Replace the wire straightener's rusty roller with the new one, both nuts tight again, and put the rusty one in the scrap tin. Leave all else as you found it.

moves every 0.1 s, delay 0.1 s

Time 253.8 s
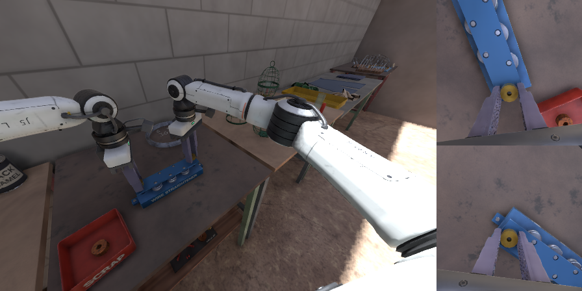C538 R473597356500600500453500412029e538537319 L435598325500600500538500407029e394521262

R499502501500554500500 L499502500500555500500
R499502501500554500500 L499502500500554500500
R499502501500554500500e501500500 L499502500500554500500e498506500
R499502501500554500500 L499502500500554500500
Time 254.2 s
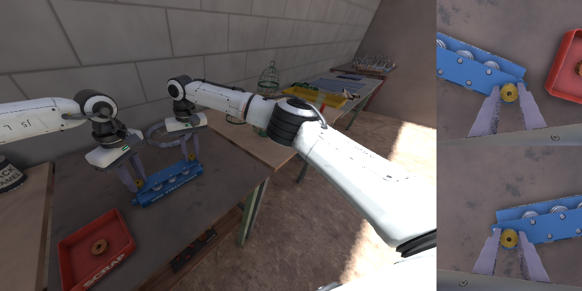C538 R473598356500600500401500484029e538537319 L435598325500600500448500415029e393524262

R499502501501555500500 L499502500500554500500
R500502501501555500500 L499502500500555500500
R500502501500554500500e500499500 L499502500500555500500e499504500
R500502501500554500500 L499502500500554500500
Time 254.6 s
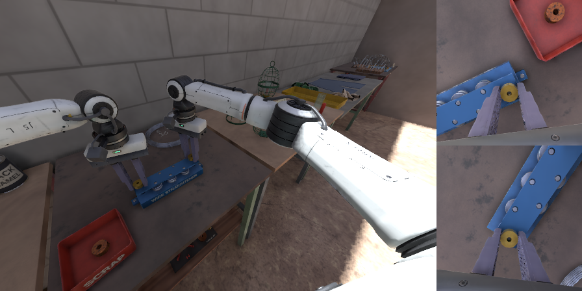C538 R473598356500600500422500563029e538537319 L435598324500600500402500481029e393526262

R500502501500551500510 L499503500500551500510
R500502501500535500508 L499503500500535500508
R500502501500517500500 L499503500500517500500
R500501500500506500500 L499503500500507500500
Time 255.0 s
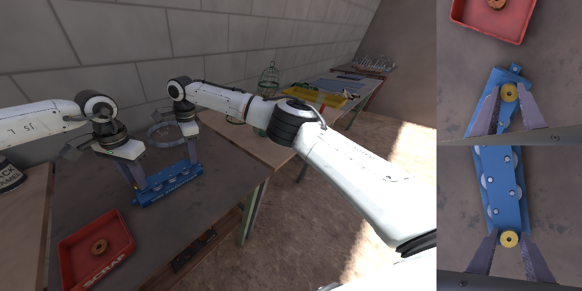C538 R473598357500600500463500593039e538538319 L435598324500600500405500532029e393528262

R500500500500502500500
R500500500
hold
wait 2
R500500500500489500500 L500499500500490500500
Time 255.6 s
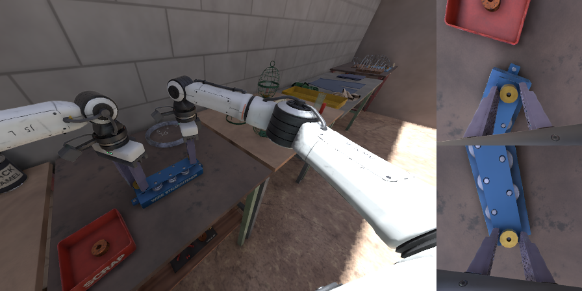C538 R473598356500600500467500594037e538538319 L435599324500600500407500536037e393528262

R500500500500477500500 L500499500500477500500
R500500500500464500500e500497500 L500500500500464500500e501495500
R500500500500453500500 L501500500500453500500
R500499500500449500500 L500500500500448500500
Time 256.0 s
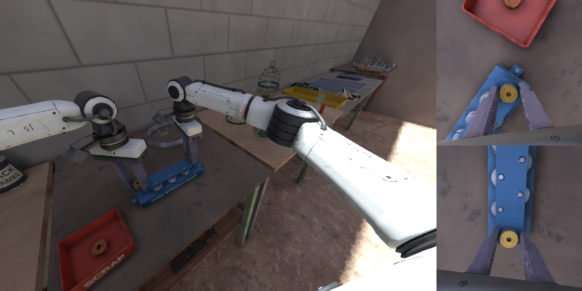C538 R473598357500600500430500572037e538538319 L435598324500600500400500494037e393526262

R500500500500448500500 L500500500500448500500
R500500500500447500500e500497500 L500500500500448500500e501493499
R500500500500447500500 L500500500500447500500
R500499500500448500500 L500499500500447500500
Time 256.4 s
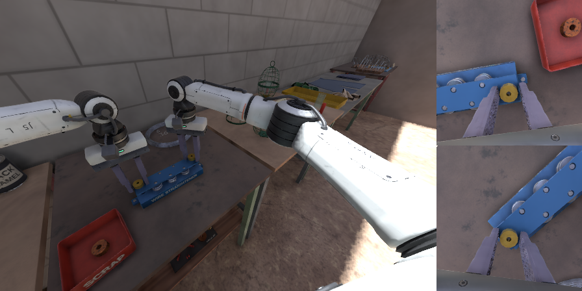C538 R473598356500600500400500499037e538537319 L435598324500600500436500423037e394524262

R500500500500448500500 L500500500500448500500
R500500500500447500500 L500500500500448500500
R500500500500447500500e499496500 L500500500500447500500
R500500500500448500500 L500500500500447500500e502492499
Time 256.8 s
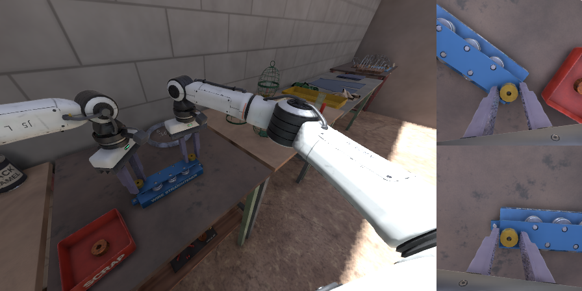C538 R473598356500600500432500427037e538537319 L435598324500600500511500401037e394523262

R500499500500448500500 L500499500501448500500
R500500500500447500500 L500499500501448500500
R500500500500447500500 L500500500500447500500
R500500500500448500500 L500500500500447500500
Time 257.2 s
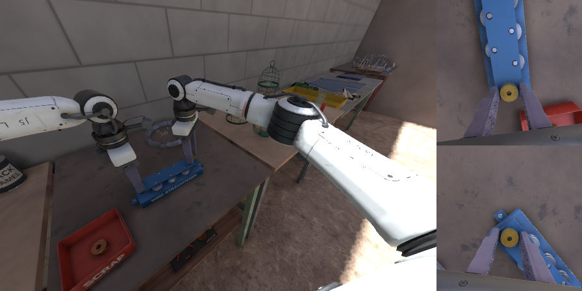C538 R473598356500600500506500400037e538537319 L435598324500600500580500440037e395520262

R500500500500448500500e502497499 L500500500500448500500
R500500500501447500500 L500500500500448500500
R500499500501447500500 L500500501500447500500e503491499
R500500500500448500500 L501499500500447500500
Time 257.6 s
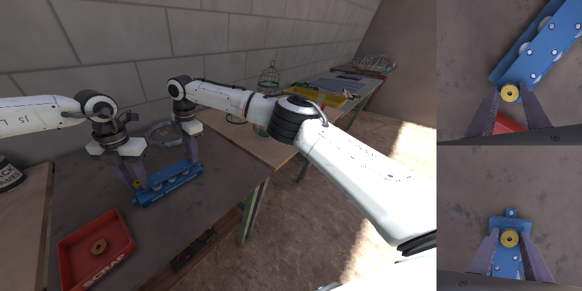C538 R473597356500600500577500436037e538536319 L435598324500600500599500516037e396517262

R500500500500448500500 L500499500500448500500
R500500500500447500500 L500500500500448500500
R500500500500450500486 L500500500500451500486
R500500501500467500500e499497500 L500500500500466500500
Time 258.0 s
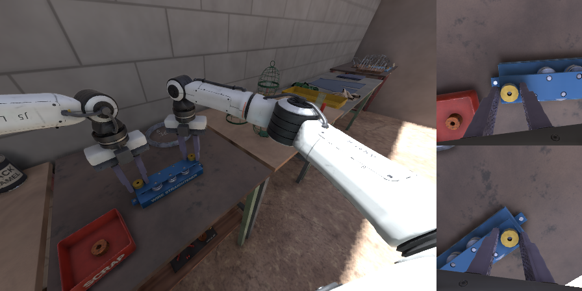C538 R473598356500600500599500511037e538537319 L435598324500600500557500582037e397514262

R500499500500484500500 L500500500500483500500
R500499500500494500500
L500500500500499500500
hold
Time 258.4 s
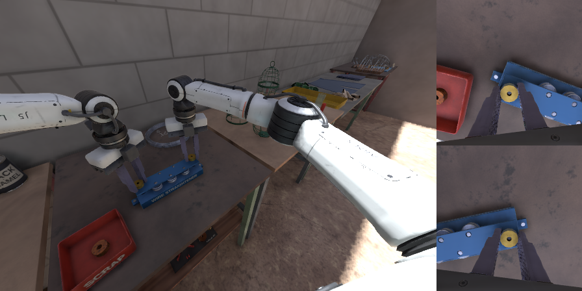C538 R473598357500600500594500534029e538536319 L435598324500600500535500594030e397514262

R500500500500502500500 L500500500500502500500
R500500500500510500493 L500500500500511500492
R500500500500522500504 L500500500500522500500
R500501500500536500500 L500500500500535500500
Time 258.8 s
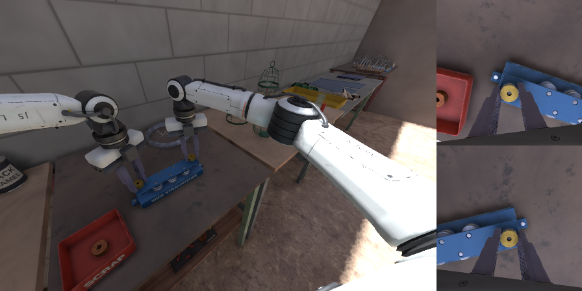C538 R473598356500600500597500523029e538537319 L435598324500600500546500589030e397514262

R500501500500547500500 L500500500500547500500e498505500
R500501500500551500500e500498500 L500500500500552500500
R499501500500552500500 L500500500500552500500
R499501500500553500500 L500500500500552500500
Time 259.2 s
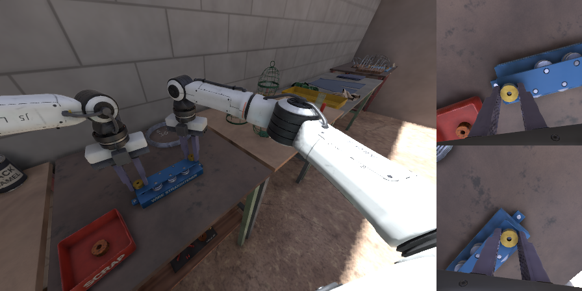C538 R473598356500600500588500453029e538537319 L435598324500600500593500537030e396517262

R499501500500553500500 L500500500500553500500
R499501500500552500500e501499499 L500500500500553500500
R499501500500552500500 L499500500500552500500e498505499
R499501500500553500500 L499500500500552500500
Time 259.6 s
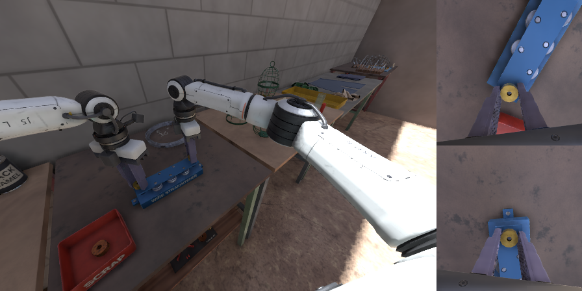C538 R473597356500600500527500404029e538536319 L435598325500600500591500458030e395520262

R499501500500553500500 L499500500500553500500
R499501500500552500500 L499500500500553500500
R499501501500552500500 L499500500500552500500
R499501501500553500500e500499500 L499500500500552500500e499502500
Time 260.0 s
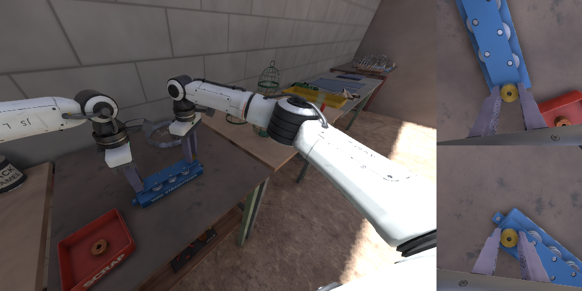C538 R473597356500600500449500414029e538537319 L435598324500600500532500405030e394523262

R499501501501553500500 L499500500500553500500
R499501501501553500500 L499500500500553500500
R499501501500552500500 L499500500500552500500
R499501501500552500500e501499499 L499500500500552500500
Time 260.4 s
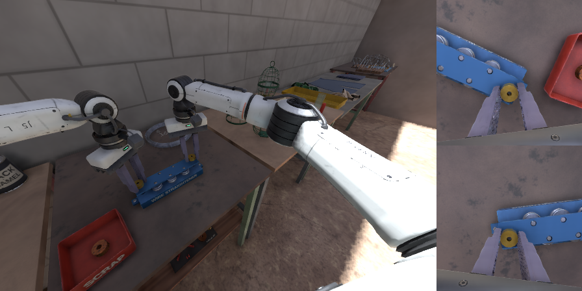C538 R473598356500600500405500469029e538537319 L435598324500600500462500407030e393524262

R499501501500553500500 L499501500500553500500e500501500
R500501501500553500500 L499501500500553500500
R500501501500553500500 L499501500500552500500
R500501501500553500500 L499501500500552500500
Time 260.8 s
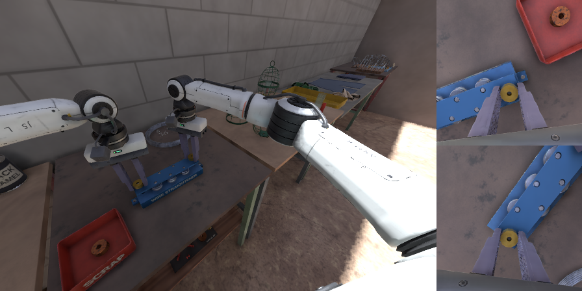C538 R473598356500600500417500556029e538537319 L435598324500600500404500473030e393526262

R500501501500549500510 L499501500500549500510
R500501501500533499508 L499501500500534500508
R500501501500516499500 L499501500500517500500
R500501501500506500500 L501500501
